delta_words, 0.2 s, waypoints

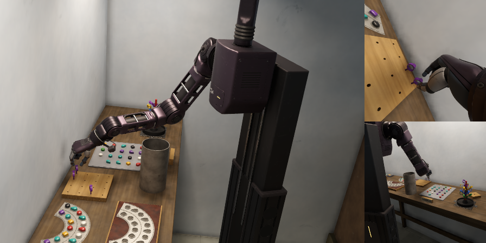R -323 826 1371, -24 96 12, -89 -17 -42, 10, tips 13 24 105, 13 55 105, 6 37 62, -8 34 55, -18 33 50. Base. Camera 1740, 4 41 91, 100 -10 0

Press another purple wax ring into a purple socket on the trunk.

R down 20 tipaway 0 open 2t500499500i500501500m500500500r500500500l500500500 B501500500
